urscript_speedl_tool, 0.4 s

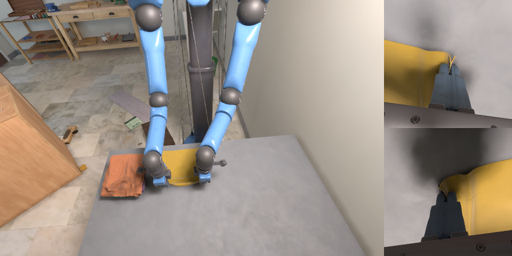R -181 823 392, 7 100 3, -5 -2 100, 3. L 4 821 403, -5 100 2, 5 2 -100, 2. Base. Camera 1643, -5 73 68, 100 6 0

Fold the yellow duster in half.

speedl(in_tool([-0.005, 0.046, -0.074, 0.16, -0.02, -0.01]), a=5) # right
rq_move(241) # right
speedl(in_tool([-0.004, -0.045, -0.074, -0.15, 0.00, 0.01]), a=5) # left
rq_move(255) # left
set_base([0.000, 0.000, 0.000])
